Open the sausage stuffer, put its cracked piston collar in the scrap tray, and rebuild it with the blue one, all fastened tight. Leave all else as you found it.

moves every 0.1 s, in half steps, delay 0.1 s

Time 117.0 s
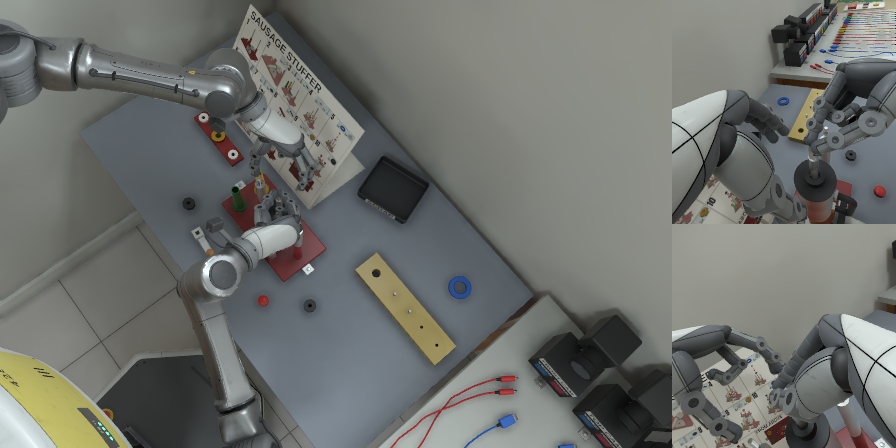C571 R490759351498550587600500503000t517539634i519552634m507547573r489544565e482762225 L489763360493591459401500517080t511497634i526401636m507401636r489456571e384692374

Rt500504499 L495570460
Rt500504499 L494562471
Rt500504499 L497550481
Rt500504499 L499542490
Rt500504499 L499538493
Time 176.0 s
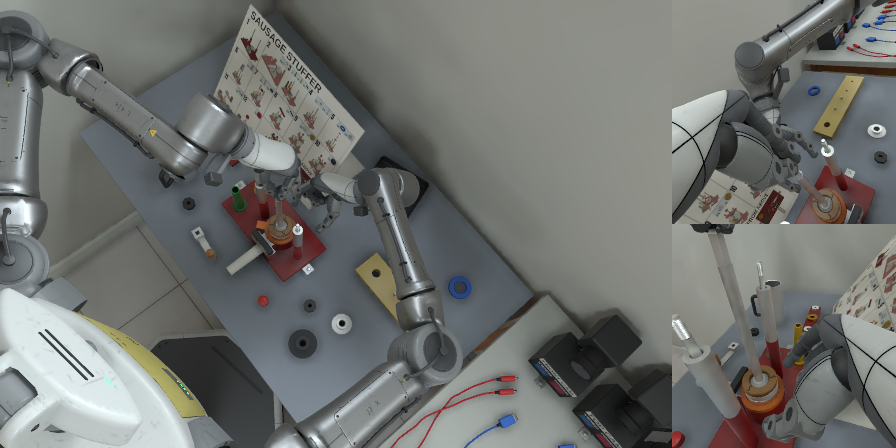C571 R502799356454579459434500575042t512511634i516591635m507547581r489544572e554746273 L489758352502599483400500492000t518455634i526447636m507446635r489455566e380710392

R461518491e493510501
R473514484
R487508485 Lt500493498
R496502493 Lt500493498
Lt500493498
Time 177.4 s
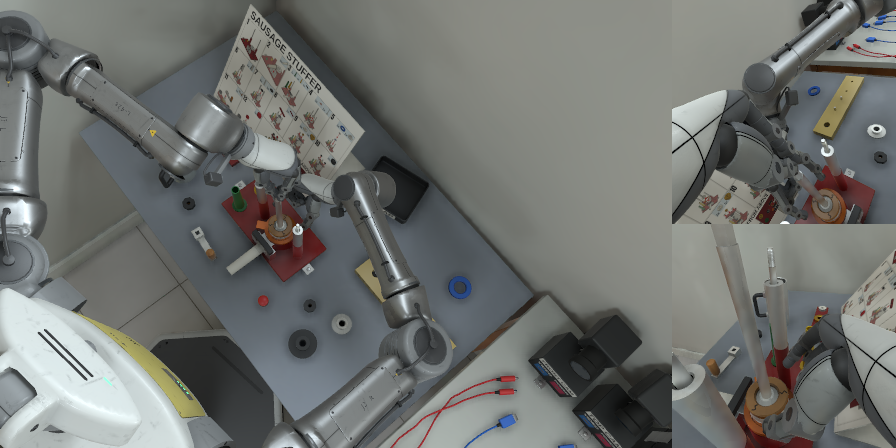C571 R493804355454579460435500576042t512511634i516591635m507547581r489544572e552749274 L489758352502599483400500492000t518455634i526446636m507446635r489455566e380710392

R487526485
R487524488
R487520488
R492510491
R499502496
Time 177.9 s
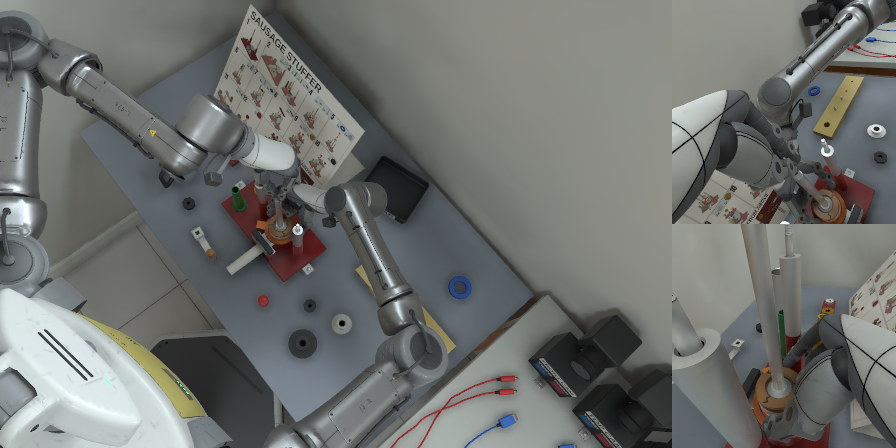C571 R489811352454579460435500576042t512511634i516591635m507547581r489544572e551753272 L489758352502599483400500492000t518455634i526446636m507446635r489455566e380710392

hold
Rt500502500i500498500
Rt501505500i500495500
hold
Ri500495500
Ri501500500
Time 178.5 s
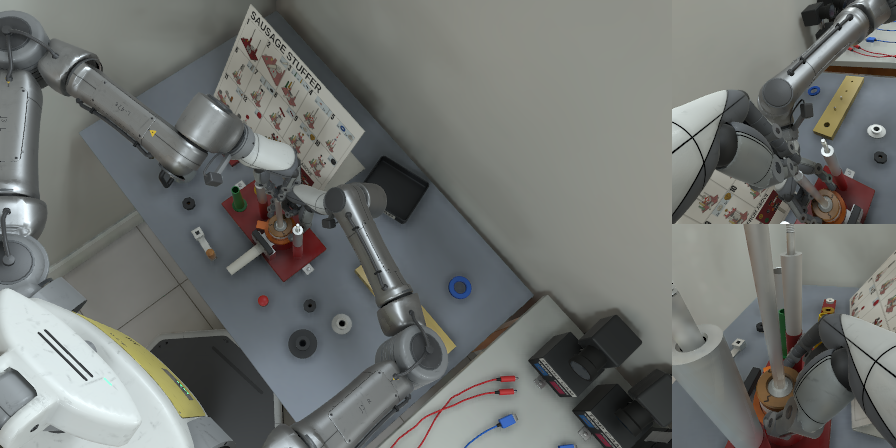C571 R489811352454579460435500576036t513515634i516587635m507547581r489544572e551754272 L489758352502599483400500492000t518455634i526446636m507446635r489455566e380710392

Rt500501500i500501500
Rt500501500
Rt500502500
Rt501503500
hold
Rt500504500i500494500m500500499
Rt501517497i502481497m500500497r500500497
Rt502529493i503469493m500500496
Rt503533491i504467492r500500497
Rt503534490i504466491m500500497r500500497
R500492497t503534491i504465491m500500497r500500497
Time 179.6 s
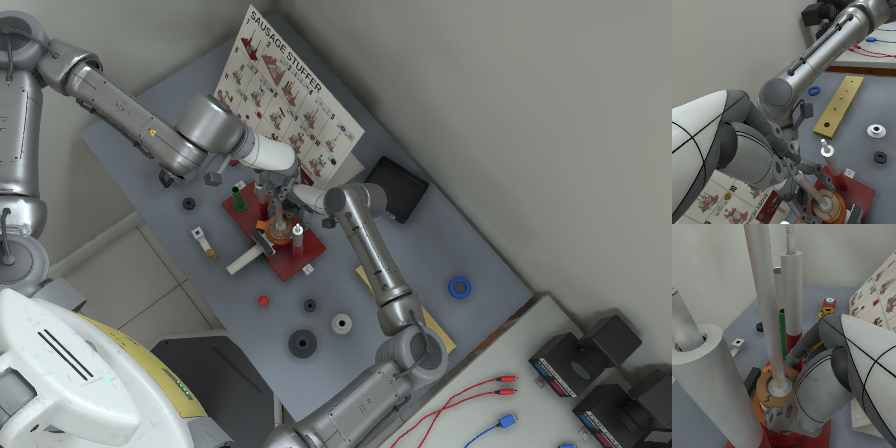C571 R489811352454579460435500576031t513520634i517585635m507547577r489544568e551754271 L489758352502599483400500492000t518455634i526446636m507446635r489455566e380710392

R500484497t503533491m500500497r500500497
R499478498t503533491m500500497r500500497
R499476498t503534490m500500497r500501497
R502478499t503534490m500500497r500501497
R502484499t503534490m500500497r500501497
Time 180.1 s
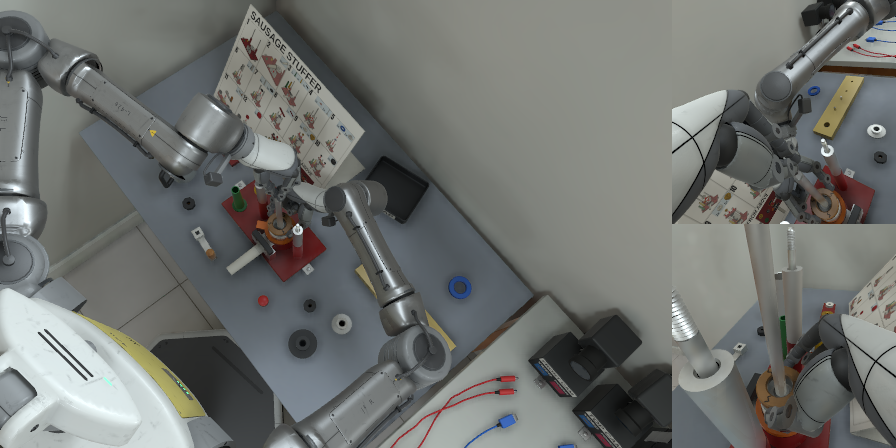C571 R489807352454579460435500576030t513520634i517585635m507548571r489545563e552752271 L489758352502599483400500492000t518455634i526446636m507446635r489455566e380710392

R500490497t503534491m500500497
Rt503533491m500501497r500501498
Rt503533491
Rt503534490r500501499
Rt503534490 L499504498
Rt503534490 L499492498
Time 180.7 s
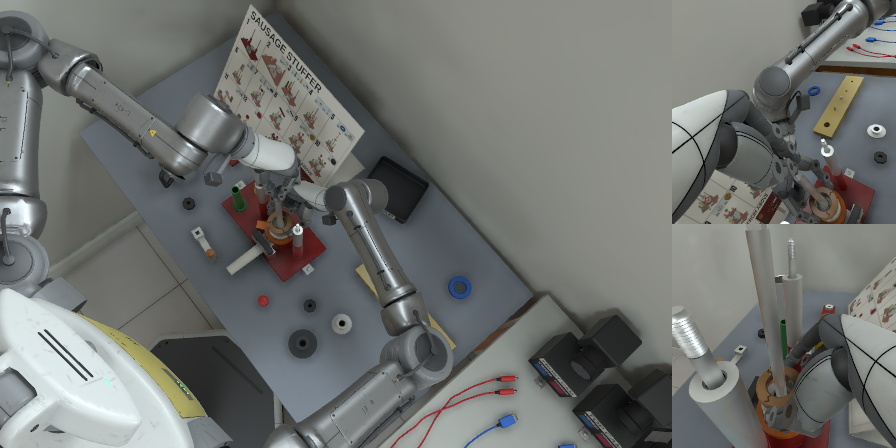C571 R489805352454579460435500576031t513520634i517585635m507549568r489546560e552751271 L489758352502598483400500492000t518455634i526446636m507446635r489455566e380710392

Rt503534491 L496482501t500494498
R500498497t503533491 L491478511497498500500t499505501i501493502m500490502r500500501
Rt503533491 L483482523494496500500t495525502i503474503m501473503r500501504
Rt503534490 L469492544490496498500t494539500i500458500m501463501r500501505
R500496497t503534490 L460504561487494498500t494535499m500465499
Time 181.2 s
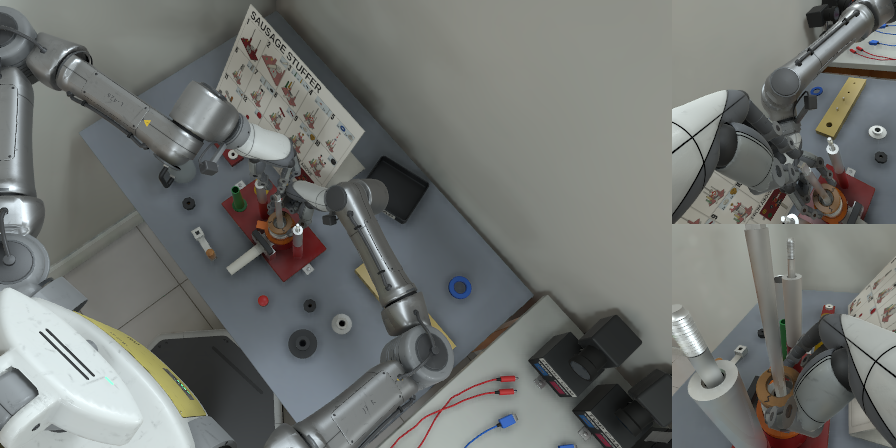C571 R489805352454579460435500576031t513520634i517585635m507549568r489546560e552751271 L486754356502598480400500490021t515469636i528433639m507430637r489456568e376707392

R499484498t503534490 L451510575485492497500i498477497
R499468498t503534491e508480504 L449510582483492496500i499491498m499490499
R500446497t503534491e514468504 L448512584482490497500
R500428497t503534490e517462504 L446512582483490499500i500499499
R500420497t503534490 L446510582483492499500
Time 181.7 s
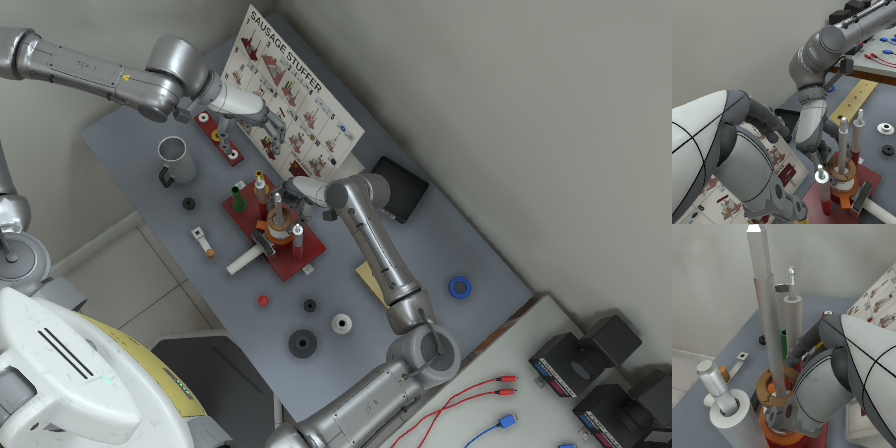C571 R489797352454579460435500576031t513520634i517585635m507549568r489546560e555747271 L473757377507593465401501483079t511497634i526402636m507402635r489457571e358703387

R500416497t503534490 L446512582485492497500
R500416497t503533491 L451510575485492497500
R500416497t503533491 L458508562486492499500e492504496
R500418497t503534490 L469506544492494499500
R502418496t503534490e508456509 L481502530494498500500
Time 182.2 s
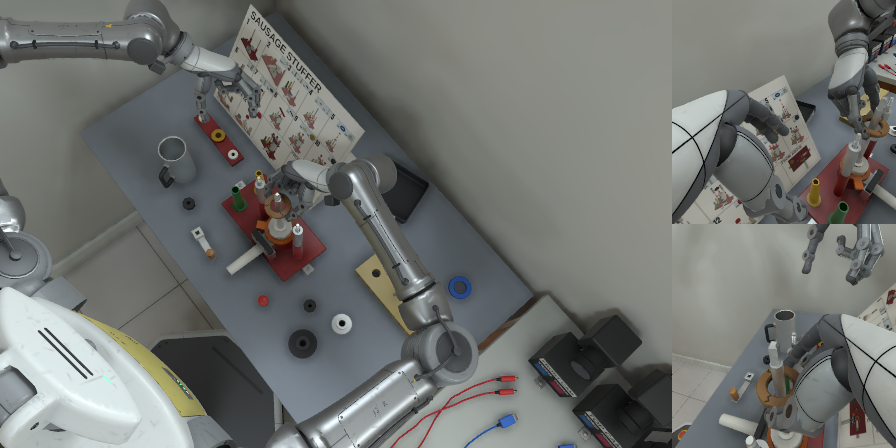C571 R489776352454579460435500576031t513520634i517585635m507549568r489546560e559736271 L461760397512587453403501476079t511497634i526401636m507401635r489457571e350703383

R499418496t503534490e506454510 L490500513
R500424497t503533491e505458509
R500438497t503533491
R500456497t503534490
R500478497t503534490
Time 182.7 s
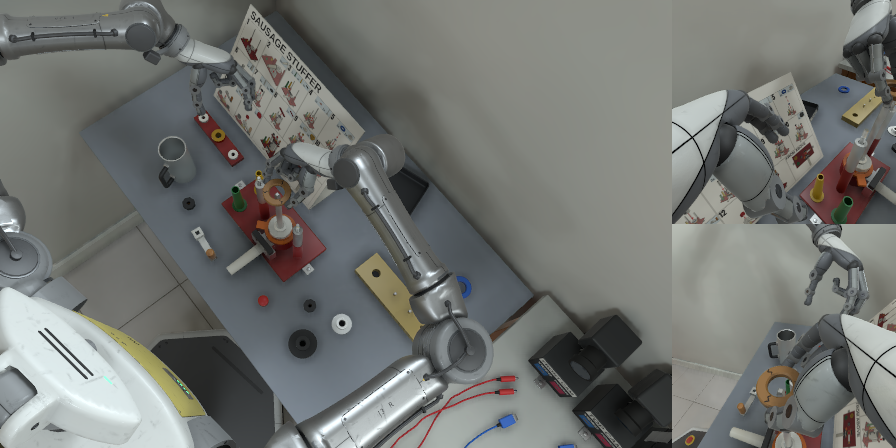C571 R489757352454579460435500576031t513520634i517585635m507549568r489546560e562725272 L459760400513586451403500475079t511497634i526401636m507401635r489457571e349704383

Rt503534490
Rt503533491
R499498496t503533491
R502498496t503534490
R513498502500504500500t503534490
R529498509500508500500t503534490
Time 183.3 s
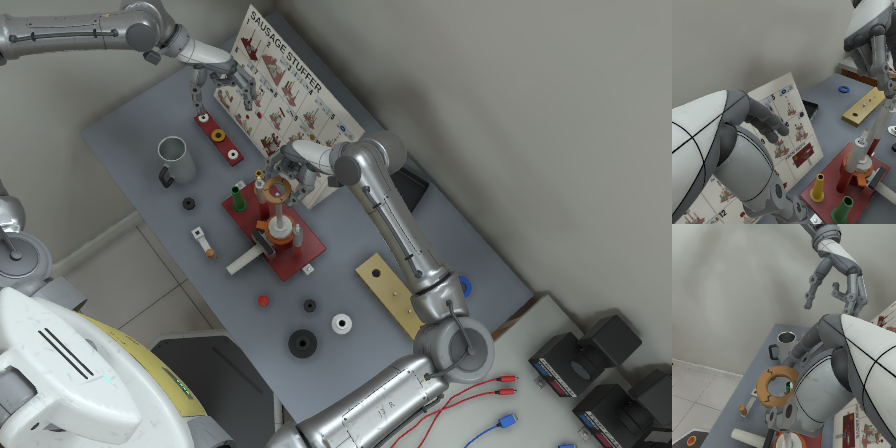C571 R490755352454579460435500576031t514520634i517585635m507549568r489546560e562724273 L459760399513587451403500475079t511497634i526401636m507401635r489457571e349704383

R552498521502514499500t503533491
R573498530502520496500t503533491
R588498536503522495500t503534490
R595498538503524495500t503534490e506486492
R597502541503526495500t503534490e503488497
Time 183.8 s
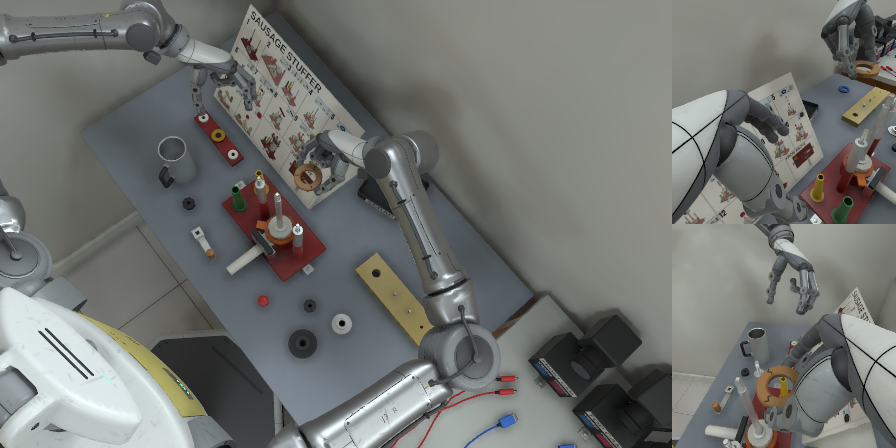C571 R507755361450581469448501585031t514520634i517585635m507549568r489546560e563723270 L459760399513587451403500475079t511497634i526401636m507401635r489457571e349703383

R597506541503528495500t503533491e502492499
R595518538503528495500t503533491e498502501
R592532537502530493500t503534490e497504503
R584552534502532493500t503534490
R573568530502532493500t503534490
